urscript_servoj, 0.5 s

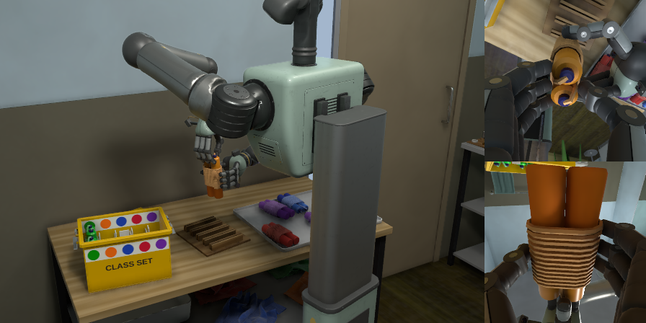R joints 48 45 -78 87 -28 51 -61, 469 -16 289, -17 98 -7, -98 -18 -10, 69, tips 0 -46 145, 23 43 147, 0 40 146, -23 37 147. L joints 112 13 -111 105 -64 18 -74, 466 -6 364, -3 -8 -100, 22 -97 7, 29, tips 0 24 145, 23 -22 147, 0 -23 147, -23 -19 147. Torso joints 929. Base. Camera -862 1020 963, 71 -62 -35, -66 -75 -1
servoj([0.8371, 0.7788, -1.3663, 1.5223, -0.4833, 0.8838, -1.0580]) # right
rq_move(116) # right
set_thumb([0.000, -0.046, 0.145]) # right
set_index([0.023, 0.043, 0.147]) # right
set_middle([0.000, 0.040, 0.146]) # right
set_ring([-0.023, 0.037, 0.147]) # right
servoj([1.9496, 0.2249, -1.9418, 1.8358, -1.1144, 0.3091, -1.2991]) # left
rq_move(197) # left
set_thumb([0.000, 0.024, 0.145]) # left
set_index([0.023, -0.022, 0.147]) # left
set_middle([0.000, -0.023, 0.147]) # left
set_ring([-0.023, -0.019, 0.147]) # left
set_torso([0.929])
set_base([0.000, 0.000, 0.0000])

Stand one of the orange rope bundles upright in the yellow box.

servoj([0.8374, 0.7788, -1.3662, 1.5231, -0.4835, 0.8829, -1.0571]) # right
rq_move(85) # right
set_thumb([0.000, -0.055, 0.145]) # right
set_index([0.023, 0.051, 0.147]) # right
set_middle([0.000, 0.051, 0.147]) # right
set_ring([-0.023, 0.048, 0.147]) # right
rq_move(232) # left
set_thumb([0.000, -0.004, 0.133]) # left
set_index([0.023, -0.006, 0.141]) # left
set_middle([0.000, -0.007, 0.142]) # left
set_ring([-0.023, -0.005, 0.141]) # left
set_base([0.000, 0.000, -0.0001])
